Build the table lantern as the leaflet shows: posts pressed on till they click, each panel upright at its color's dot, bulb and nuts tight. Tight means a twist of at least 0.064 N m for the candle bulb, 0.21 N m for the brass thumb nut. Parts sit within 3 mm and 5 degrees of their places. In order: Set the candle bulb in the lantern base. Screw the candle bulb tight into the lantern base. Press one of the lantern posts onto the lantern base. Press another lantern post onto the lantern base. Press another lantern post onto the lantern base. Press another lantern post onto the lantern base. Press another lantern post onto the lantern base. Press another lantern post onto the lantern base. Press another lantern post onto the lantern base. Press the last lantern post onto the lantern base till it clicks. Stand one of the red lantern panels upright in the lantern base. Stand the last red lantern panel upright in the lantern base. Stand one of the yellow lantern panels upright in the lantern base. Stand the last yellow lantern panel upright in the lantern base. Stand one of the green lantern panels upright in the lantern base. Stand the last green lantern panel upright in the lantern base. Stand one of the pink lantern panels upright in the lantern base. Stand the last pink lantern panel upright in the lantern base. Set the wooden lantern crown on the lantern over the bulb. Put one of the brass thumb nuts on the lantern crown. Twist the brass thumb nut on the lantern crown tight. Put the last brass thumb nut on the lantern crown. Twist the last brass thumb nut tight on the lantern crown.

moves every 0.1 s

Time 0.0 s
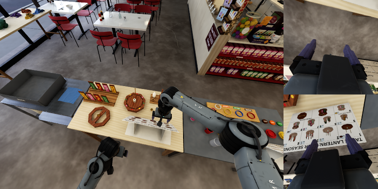C555 R534680322500600500598500481094e580587272 L465682270500600500598500481094e423647192 E511556

hold
B500500502
B500500507
B501499515
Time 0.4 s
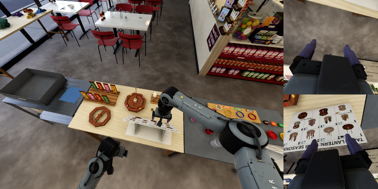C555 R533680323500600500598500482094e580587272 L465682270500600500598500482094e423647192 E511556

B502499522
B502499529
B502498536
B502498543
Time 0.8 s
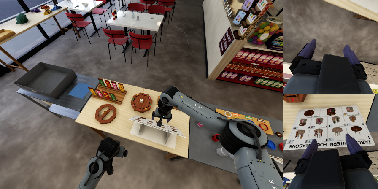C555 R530681322500600500598500482094e579588271 L462683269500600500598500482094e421648191 E511556

B503498549
B503498554
B504498559
B504497564
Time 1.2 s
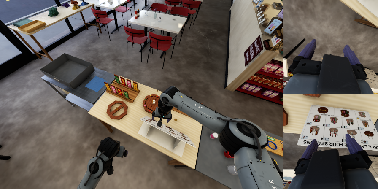C556 R528686319500600500599500483094e577593267 L460689265500600500599500483094e420653188 E511556

B504497569
B504497572
B505497576
B505497579
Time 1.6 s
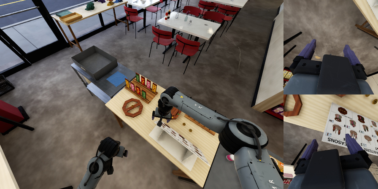C555 R532682326500600500599500484094e582589274 L464684272500600500599500484094e424649195 E511556

B505497580
B505497580
B505497581
B504496582
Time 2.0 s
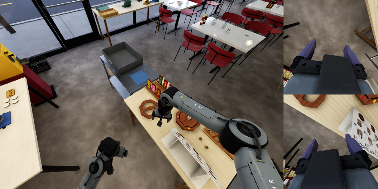C556 R530683324500600500599500483094e580590271 L462685270500600500599500483094e422650193 E511556

B504496581
B505497579
B505497577
B505497575
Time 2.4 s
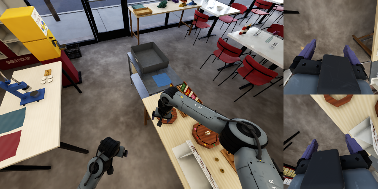C556 R524687321500600500599500484094e574594269 L457689266500600500599500484094e417654189 E511556

B504497571
B504497567
B504498562
B504498558
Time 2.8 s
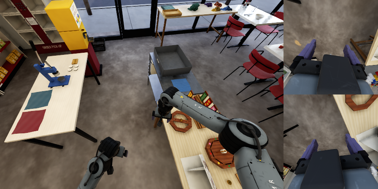C556 R530684321500600500599500483094e580591270 L463686267500600500599500483094e423651190 E511556

B503498553
B502498547
B502498540
B502498533
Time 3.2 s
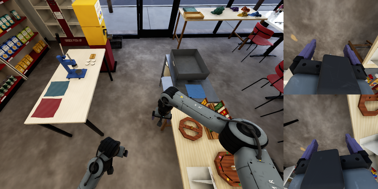C556 R537683322500600500598500482094e585590271 L469685269500600500598500482094e427650191 E511556

B502499526
B501499519
B501499513
hold
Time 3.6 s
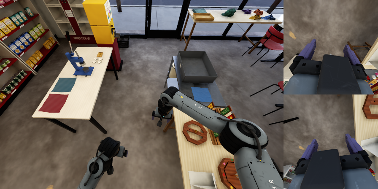C556 R532685319500600500598500481094e578592268 L463688267500600500598500481094e420653189 E511556

hold
hold
hold
hold
E495500
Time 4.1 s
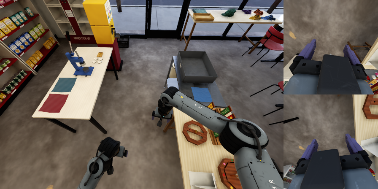C556 R532685319500600500598500480094e578592268 L463688267500600500598500480094e420653190 E511556

E476500
E448499
E415499
E386499
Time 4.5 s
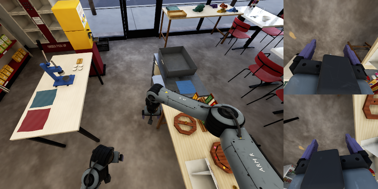C556 R521683326500600500600500499094e576590285 L463685262500600500600500499094e436650178 E497556

E364499
E351499
E349498
E357498
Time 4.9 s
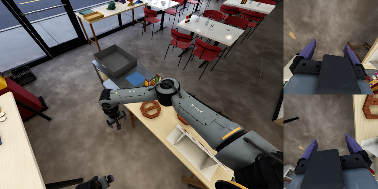C555 R459683316500600500581500558094e527590315 L450685230500600500581500558094e478650146 E460555

E375499
E401499
E434499
hold
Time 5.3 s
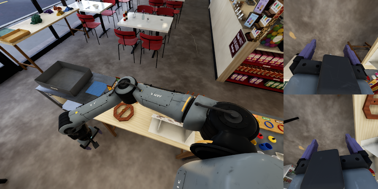C555 R424683288500600500546500589094e485590318 L455685207500600500546500589094e518650145 E436555

hold
hold
hold
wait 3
R500502500 L500502500
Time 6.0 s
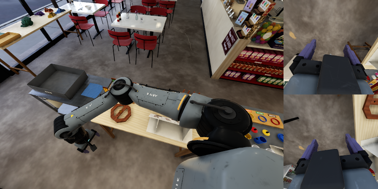C555 R421683284500600500541500591094e481590318 L456685205500600500541500591094e522650146 E434555

R500508500e500508500 L500508500e500508500
R500515500e500516500 L500515500e500517500
R501521500e500521500 L501521500e500521500
R500525500e500523499 L500525500e501520499
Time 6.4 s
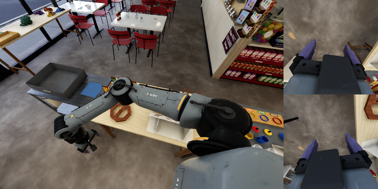C556 R424686282500600500541500591094e483593315 L459689203500600500541500591094e525653144 E434555

R500525500e500523499 L500525500e501520499
R500522500e500521499 L500522500e500520500
R500519500e500519500 L500519500e500520500
R500519500e500520500 L500519500e500520500
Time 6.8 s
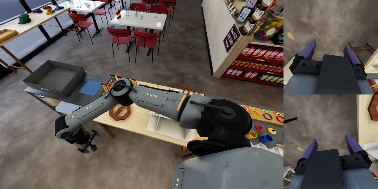C555 R419685285500600500541500591094e479591319 L454688206500600500541500591094e521651147 E434555

R500520500e500520500 L500519500e500520500
R500518500e500519501 L500518500e500520500
R500512500e500515502 L500512500e499520501
L500505500
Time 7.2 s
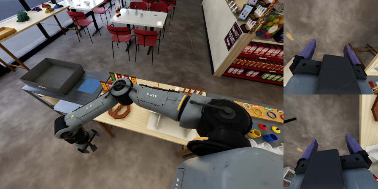C554 R423683287500600500542500591094e483590320 L458686208500600500542500591094e523650148 E434555

hold
R499500500
hold
hold
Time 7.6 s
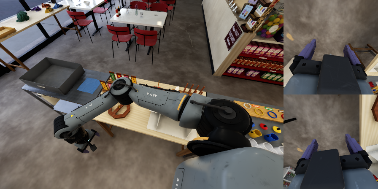C555 R421682286500600500542500591094e481589319 L456684207500600500541500591094e522649147 E434555

R506496509500500500460
R513491519500501500460
R518489531500507500460e516487529
R520489539500514500460e521485533
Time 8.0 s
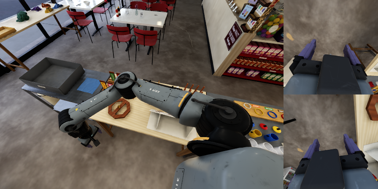C555 R426679294500600500546500589076e486586327 L456684207500600500541500591094e522649147 E434555

R520489543500518500472e526491533
R519491543500519499500e526495528
R516494544500519499500e525496524
R514496545500519500500
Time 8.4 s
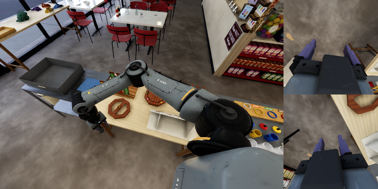C555 R434675313500600500569500572048e497583340 L456684207500600500541500591094e522649147 E434555

R514497545500518500500
R514499545500518500500
R514501546500519500500
R514503546500519500500
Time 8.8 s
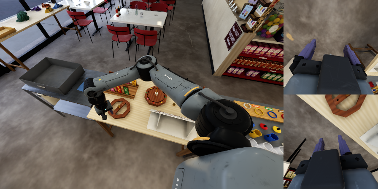C555 R441674333500600500587500550048e508582348 L456684207500600500541500591094e522649147 E434555

R514503545500519500500e518498511
R514504545500519500500e515498509
R515505545501519500500e515500508
R517507544501519500500e515502507
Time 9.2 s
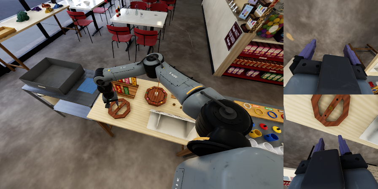C555 R447676354500600500598500522048e516582352 L456684207500600500541500591094e522649147 E434555

R518508543500518500500e514504506
R519508543500518500500e514510504
R521509541500519500500e514513503
R524510540500519500500e514514502
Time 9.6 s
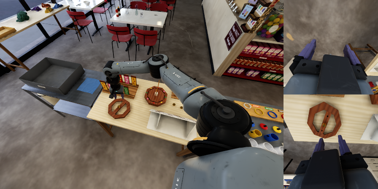C555 R456679372500600500600500493048e522586354 L456684207500600500541500591094e522649147 E434555

R525511539501519500500e514515501
R527511537501519500500e513513501
R530511535500519500500e514512501
R532511534500519500500e514512500
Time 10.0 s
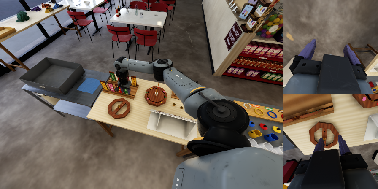C555 R468684389500600499593500464048e528592355 L456684207500600500541500591094e522649147 E434555

R534511531501518500500e515512501
R536510529501518500500e517511501
R538510527500519500500e517510500
R539510524500519500500e518512499
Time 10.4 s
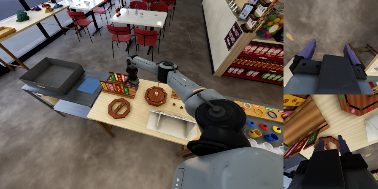C555 R485689402500600500579499439048e534597355 L456684207500600500541500591094e522649147 E434555

R541509522500519500500e520512499
R543509520500519500500e522510499
R543508518501518500500e523510499
R543508516501518500500e524511498
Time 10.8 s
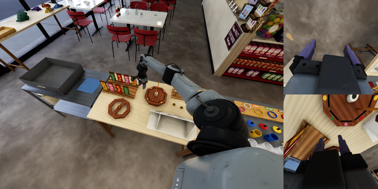C555 R504693411500600500558499419048e543602354 L456684207500600500541500591094e522649147 E434555

R545507514500519500500e525511497
R546506512500519500500e525512496
R545505511500519500500e526511493
R545505509500519500500e525511493
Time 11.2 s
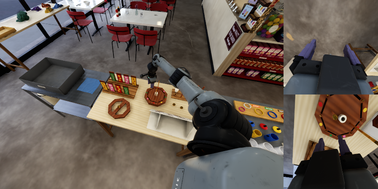C555 R524695416500600499532499405048e554607353 L456684207500600500541500591094e522649147 E434555

R546505507501519500500e525511493
R546504507501519500500e525510492
R547503506500519500500e523509491
R547503504500519500500e522509491
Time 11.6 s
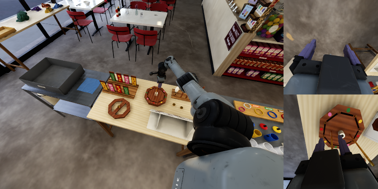C555 R545697419500600499503499400048e564611349 L456684207500600500541500591094e522649147 E434555

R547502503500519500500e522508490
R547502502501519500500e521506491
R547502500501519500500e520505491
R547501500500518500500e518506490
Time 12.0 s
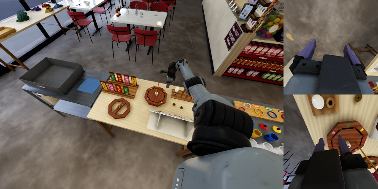C555 R566698420500600500474500404048e574614345 L456684207500600500541500591094e522649147 E434555

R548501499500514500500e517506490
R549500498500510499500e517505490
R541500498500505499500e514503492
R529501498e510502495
